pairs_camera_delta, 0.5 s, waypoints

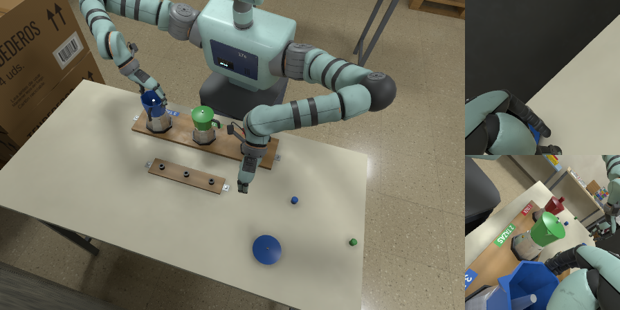R -269 -192 933, -5 55 83, 88 41 -22, 76, tips 13 -5 104, 18 84 105, 4 83 105. L 29 88 794, -6 54 84, 20 -82 54, 6, tips 12 -26 105, 13 -53 105, 5 -37 62. Base. Camera 821, 4 -55 -83

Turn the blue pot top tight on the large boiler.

R: position x=+1 y=-9 z=-13 rotation rx=+0.7 ry=-8.4 rz=-13.4 grip=+5 thumb thumb_x=+1 thumb_y=-7 thumb_z=-1 index index_x=+0 index_y=+5 index_z=-1 middle middle_x=+0 middle_y=+7 middle_z=+0 | L: position x=+59 y=+134 z=-19 rotation rx=-0.6 ry=+0.2 rz=-0.2 grip=+1 thumb thumb_x=+0 thumb_y=+0 thumb_z=+0 index index_x=+0 index_y=+0 index_z=+0 middle middle_x=+0 middle_y=+0 middle_z=-1 | base forward=+0 left=+0 turn_left=+0.0
